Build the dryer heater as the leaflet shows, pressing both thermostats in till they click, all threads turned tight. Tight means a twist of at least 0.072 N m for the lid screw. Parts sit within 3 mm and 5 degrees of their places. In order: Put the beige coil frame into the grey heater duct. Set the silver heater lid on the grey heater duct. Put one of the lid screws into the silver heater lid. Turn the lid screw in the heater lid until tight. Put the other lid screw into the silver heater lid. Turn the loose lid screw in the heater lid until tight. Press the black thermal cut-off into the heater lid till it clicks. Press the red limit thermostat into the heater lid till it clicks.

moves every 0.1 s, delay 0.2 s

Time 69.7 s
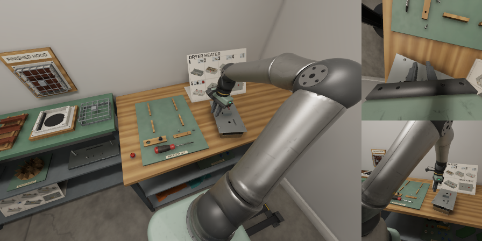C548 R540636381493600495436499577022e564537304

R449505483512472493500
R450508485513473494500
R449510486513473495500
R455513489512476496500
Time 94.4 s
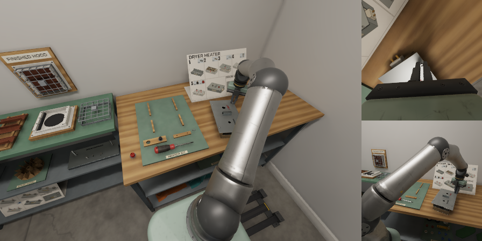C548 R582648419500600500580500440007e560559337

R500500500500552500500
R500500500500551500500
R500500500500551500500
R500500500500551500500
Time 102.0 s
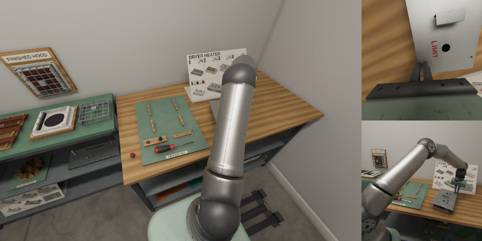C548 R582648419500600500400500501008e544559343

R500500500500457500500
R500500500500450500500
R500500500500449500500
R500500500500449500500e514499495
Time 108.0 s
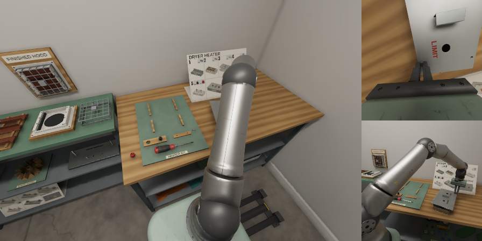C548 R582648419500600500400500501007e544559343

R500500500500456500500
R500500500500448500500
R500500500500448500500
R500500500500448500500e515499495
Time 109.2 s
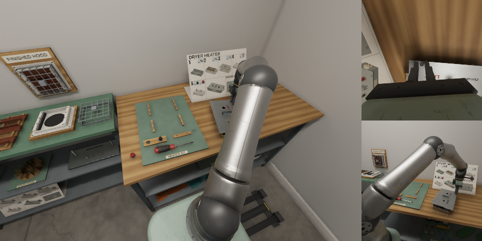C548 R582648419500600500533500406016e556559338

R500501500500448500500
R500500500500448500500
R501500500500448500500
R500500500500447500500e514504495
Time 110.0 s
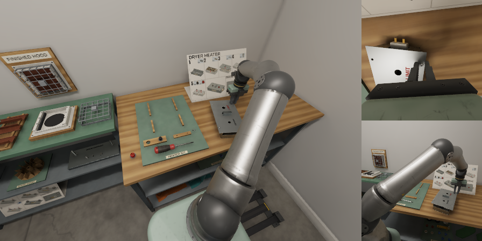C548 R582648419500600500590500544016e568562334

R500500500500448500500
R500500500500448500500e514508496
R500500500500448500500
R501501500500448501500
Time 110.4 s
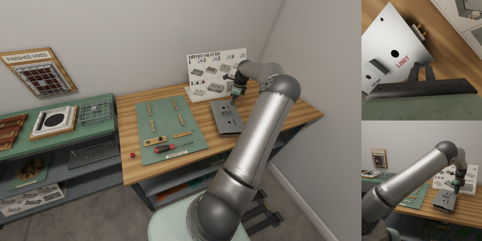C548 R582648419500600500541500591016e572564333

R499500500500447501500
R500500500501448500500
R500500500501455500484
R500500500500492500500
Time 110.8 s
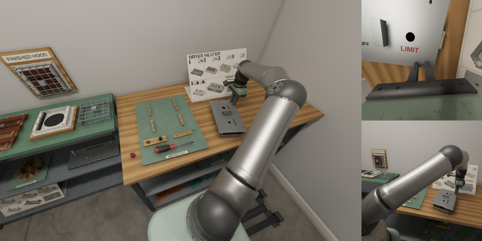C548 R582648419500600500463500593016e577567332

R500500500500531500500e496497502
R500500500500549500500
R500500500500553500500
R500500500499553500500
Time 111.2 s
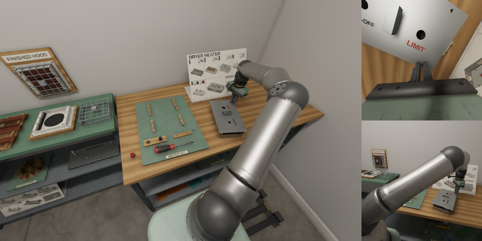C548 R582648419500600500450500587007e578567331

R500500500499552500500
R500500500500552500500
R500500500500552499500e490495503
R500500500499552500500
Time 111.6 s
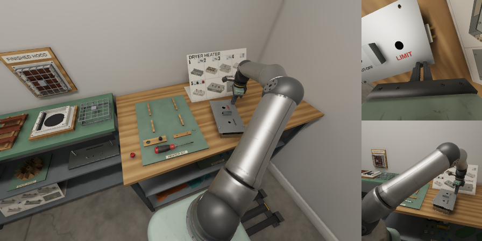C548 R582648419499600500537500593007e571563333

R500500500500553500500
R500500500500553500500
R500500500500552500500
R500500500499552500500
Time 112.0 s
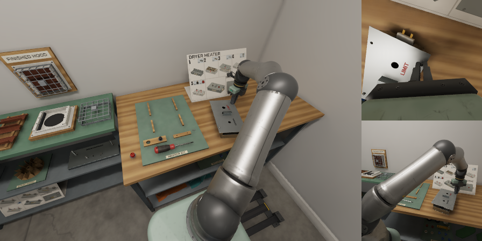C548 R582648419500600500592500538007e567561335

R500500500499553500500
R500500500500553500500e490496503
R500500500500552500500
R500500500500552500500
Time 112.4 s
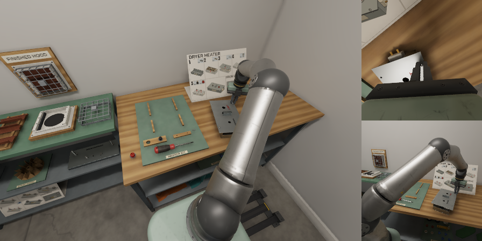C548 R582648419499600500595500470007e562560336

R500500500500552499500
R500500500500552500500
R500500500500553500500
R500500500500553500500e490500504
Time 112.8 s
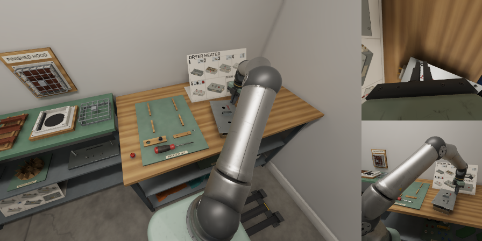C548 R582648419500600500546500411007e557559338

R500500500499552500500
R500499500500552500500
R500499500500549500500
R500499500500531500500
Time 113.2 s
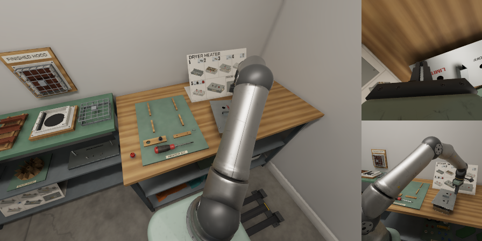C548 R582648419499600500459499409007e551559340

hold
R500499500500502499500
hold
hold
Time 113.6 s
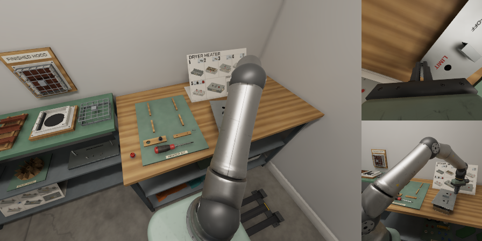C548 R582648419500600500429500430007e549559341

hold
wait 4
R500499500500522500500
R500499500500544500500
R500499500500552500500e491501503
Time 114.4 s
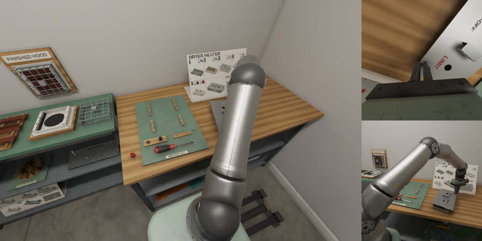C548 R582648419500600500421500439007e547559341

R500499500500548500500
R500499500500530500500
R500499500500511500500
hold
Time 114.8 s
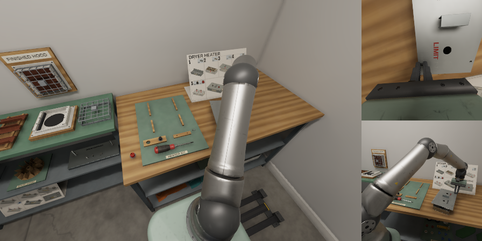C548 R582648419500600500400500499007e544559343

hold
R500499500500500500515
hold
hold
hold
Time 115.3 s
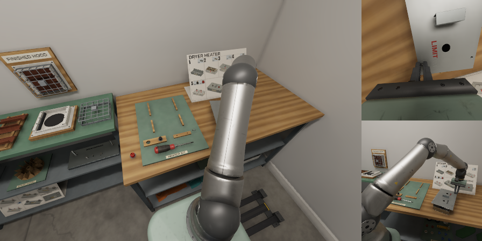C548 R582648419500600500400500501022e544559343

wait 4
R500501500
hold
hold
hold
R500496499
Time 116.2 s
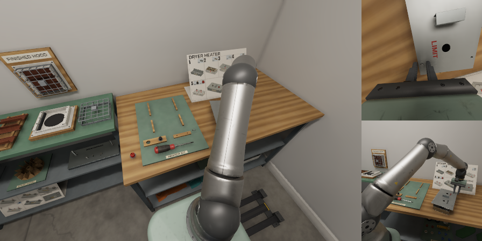C548 R582648419500600500400500501022e544560343

R498492498500499500493
R493486494501496500500
R486482489502491500500
R476480480504485500500
R467483472506479501500
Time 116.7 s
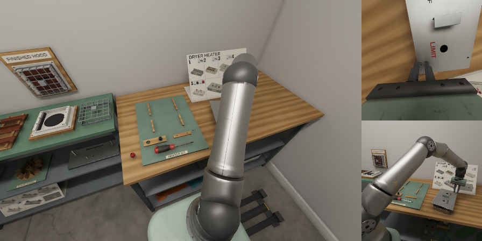C548 R581645418500600500400500498015e543557341

R462487467506476502500
R460493466506476503500
R457497465506475503500
R456499463506475503500
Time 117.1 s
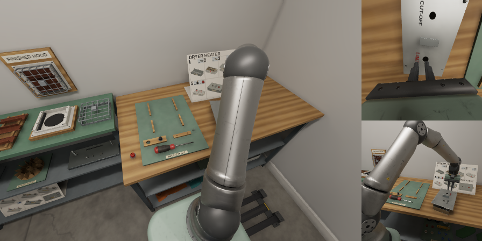C548 R568638407497600508405500470015e537541326

R455501463505475504500
R455504463504474505500
R455506464504474506500
R456509465504475506500
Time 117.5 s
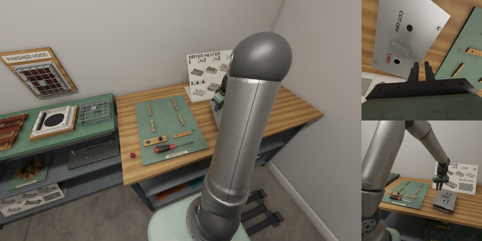C548 R546637389487598515426500432015e534529306

R460512470503478506500
R466515475502481505500
R475515484501487504500e504500501
R485512492501493502500
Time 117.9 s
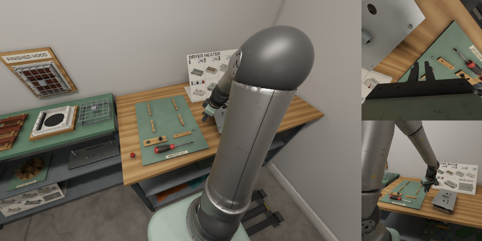C548 R529641376475596514452500413015e533526300

R493509498500497501500
R496505500
R499503500
hold
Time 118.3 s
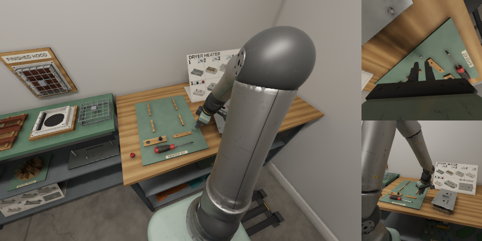C548 R521647372470595512464500407015e534527301

hold
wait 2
R500501501500498500500
R499504501500496500500
R497508502500492500500
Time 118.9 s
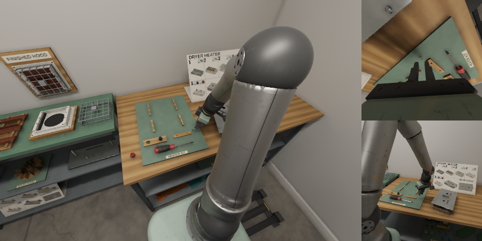C548 R521647371470595511464500407015e534527302

R496512503501489500500
R496514504500489500500
R496514503500490500500
R496513502500492500500
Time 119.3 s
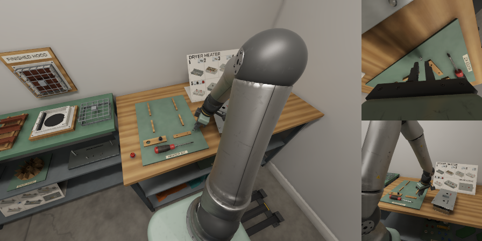C548 R520651372468595508476500403015e536530308

R497511501500495500500
R497508501
R498506501
R499503500
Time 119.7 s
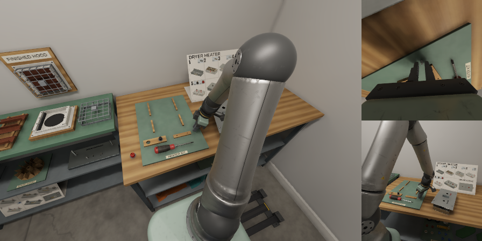C548 R518657373468595504487500401015e537532313

R500501500
hold
R500500500500500500485
R500500500
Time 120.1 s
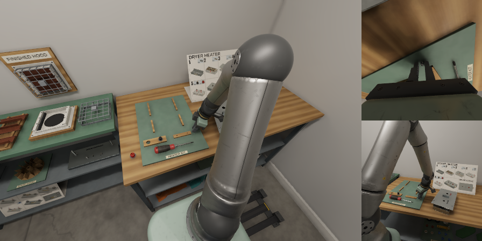C548 R518658373468595504487500401015e537533313

hold
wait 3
R500498500
R500496501500499500500
R499492503500494500500
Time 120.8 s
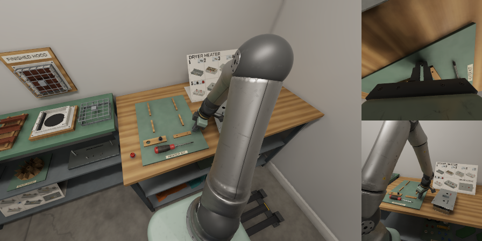C548 R518658373468595504487500401008e537533313

R498489506500488500500
R496489512500479500500
R494490518500471500500
R493494522500465500500
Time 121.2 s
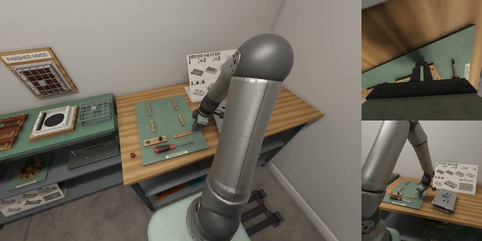C548 R517654376468595500500500400008e537533314

R493498524500463500500
R494503525500462500500e504523532
R495507524500463500500e503525531
R496509519500470500500
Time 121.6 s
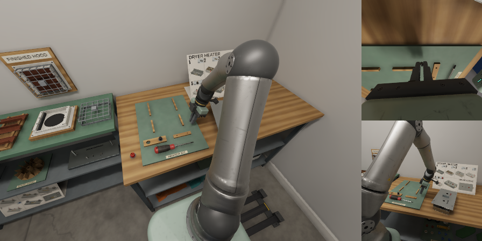C548 R515652385472595483551500414008e538541326

R496510513500478500500
R498509507501487500500
R500508503501495500500
R500505501
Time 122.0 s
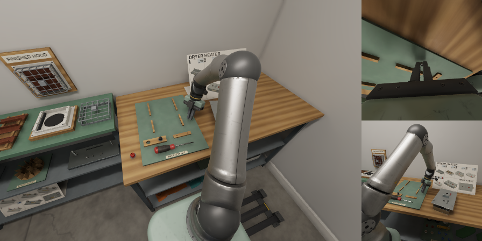C548 R513656393481594473581500442008e537549335

hold
R500501499
hold
R500500500
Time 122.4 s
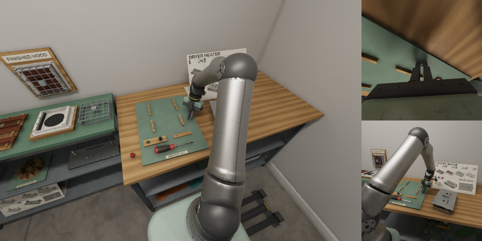C548 R513658393482595474583500444008e537550336

hold
R500500500500500500514
hold
hold
hold
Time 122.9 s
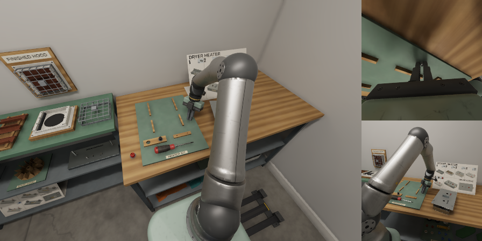C548 R513658393482595474582500443020e537550336

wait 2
R500497500499500500500
R500493500497500502500
R500488501492500505500
R502484502486500509500
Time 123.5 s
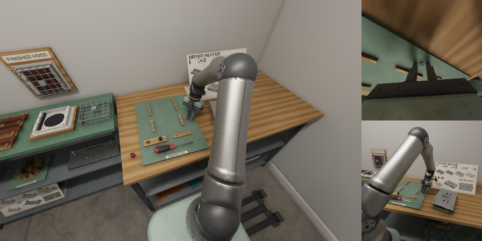C548 R513656393481594472582500443022e538550336

R504481505480500514500
R505481506475500518500
R504486506476500517500
R503492505480500513500
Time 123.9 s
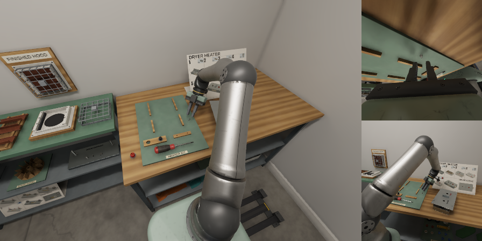C548 R514648395464577448582500443022e544563345

R502498502487500509500
R501504500492500505500
R499505499
R498504499
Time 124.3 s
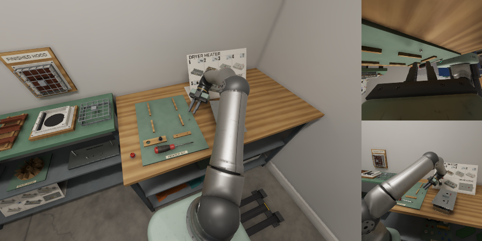C548 R515647396454559434583500444022e546575352

R499502499
hold
hold
hold
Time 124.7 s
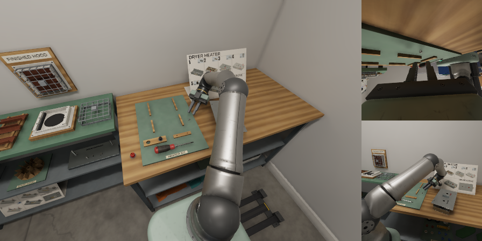C548 R515648396454558433583500444022e547577353

hold
R500502499500499500500
R499505499500498501500
R498510498500497501500
R498513497500497500500
R498514496500497500500
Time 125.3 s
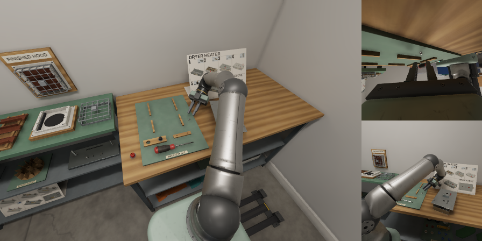C548 R515650395455557432584500445022e546578353

R498513496
R498510497500499500500
R498507498
R499504499
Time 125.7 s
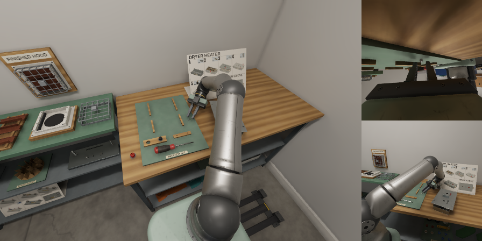C548 R514655394457557430585500448022e546581354

R500502499
hold
hold
R500500500500500500478
hold
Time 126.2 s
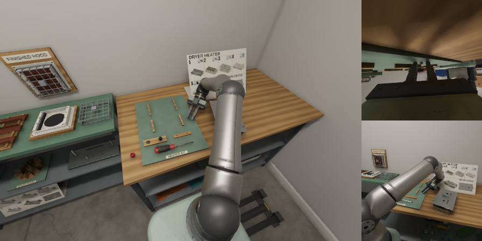C548 R513657393457557430586500448022e546581355

hold
hold
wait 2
R500497500
R500494500
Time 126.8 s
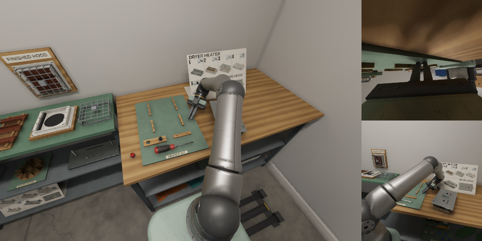C548 R513657393457557430586500448008e545581355

R503488502504498497500
R508482505510497494500
R516478509519494490500e498462481
R525478513526492487500
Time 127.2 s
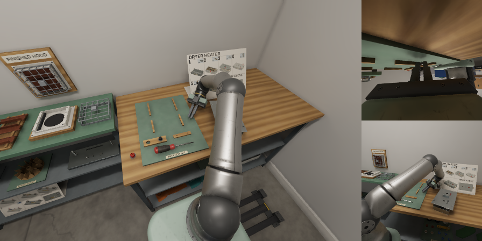C548 R515652394462564433587500451008e545575352

R531479518532490485500
R535480522536489484500
R540482525539489485500
R541485527540489487500
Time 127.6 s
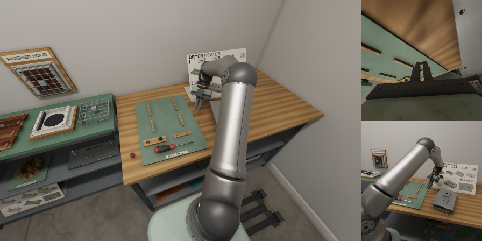C548 R528643402486593467593501464008e543553338

R539490527538489489500
R535496525535490491500
R526503519527493494500
R516509512518496496500
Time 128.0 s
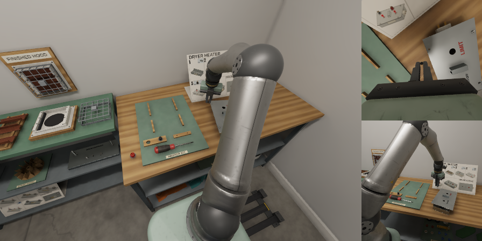C548 R543638412503599516598500478008e542540324

R507512506509498498500
R502511501
R500508500
R500506500
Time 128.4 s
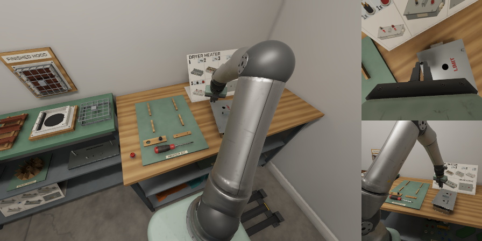C548 R549641416507592538599500484008e543537318

hold
hold
hold
hold
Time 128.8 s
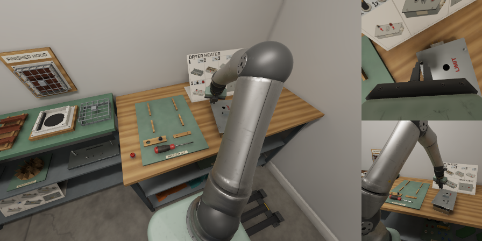C548 R549644416506592538599500484008e543538320

hold
R500501500
R500503500
R500504500500500499500
R500504500
R500504500
R500505500
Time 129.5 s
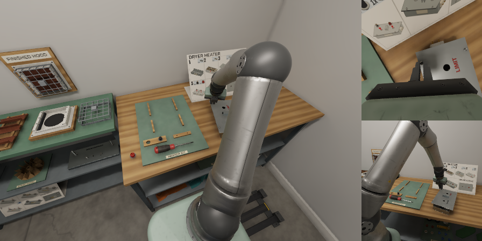C548 R549645416507592538599499484008e543538320

R500504500
R500502500
hold
hold
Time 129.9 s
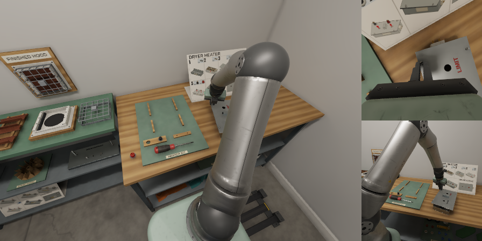C548 R549647416507592538599499484008e543539321

R500501500
R500502500500500500512
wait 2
R500500500
hold
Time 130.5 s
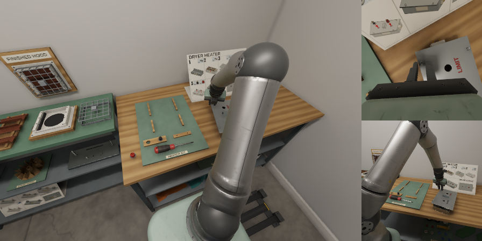C548 R549647416507592538599499484020e543539321

R500499500499498500500
R500497501499494499500
R499497501497485497500
R499497501495476496500
R500498501493469495500e528510502
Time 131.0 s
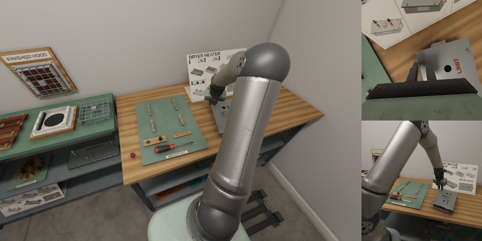C548 R549646416506593537600497491020e545539321

R499498501492464495500
R499498501491462494500
R499499501491461494500
R500499501492460494500
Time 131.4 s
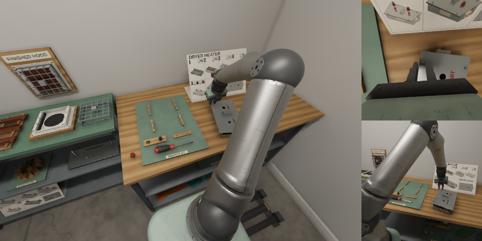C548 R548645417497596527591492540020e556544323

R501499500492460494500
R501498500492462493500
R501499501492464494500
R501500501493468495500
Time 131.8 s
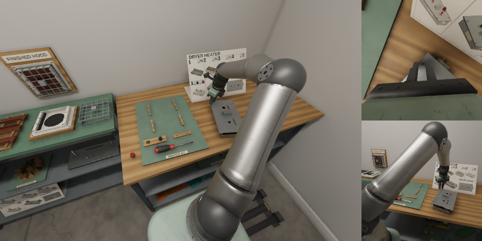C548 R549645417494599514558492581020e561550327

R501501500495475496500
R500500500497485497500
R500501500498493499500
hold
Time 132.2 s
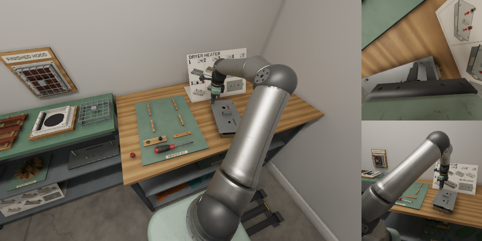C548 R549644417499600501511499599020e562556332

hold
R500500500500500499500
hold
hold
